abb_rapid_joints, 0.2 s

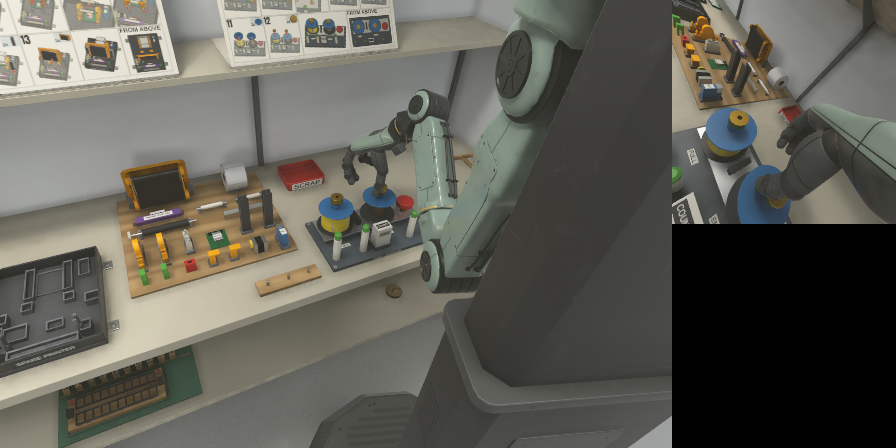R joints 1 6 118 28 -99 -40, 523 101 123, -1 -1 -100, 64 77 -1, 55, tips 35 12 149, 31 86 150, 8 87 150, -14 48 79. Torso joints 628. Base. Camera -331 297 747, 74 -11 -67, -10 -99 6
MoveAbsJ [0.9,6.0,118.4,28.1,-98.9,-40.4], vmax, fine, tool0;
g_MoveTo 55.1;
Set_thumb [34.6,12.3,149.3];
Set_index [30.6,86.2,149.9];
Set_middle [8.2,86.6,150.0];
Set_ring [-13.6,48.2,79.3];
Set_torso [627.5];
Set_base [0.0,0.0,0.0];

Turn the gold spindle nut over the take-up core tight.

MoveAbsJ [4.3,8.2,115.4,31.2,-100.5,-45.8], vmax, fine, tool0;
g_MoveTo 37.2;
Set_thumb [23.5,31.1,148.3];
Set_index [30.7,86.8,149.9];
Set_middle [8.3,87.2,150.0];
Set_ring [-13.7,48.9,79.0];
Set_base [-0.1,0.0,0.0];
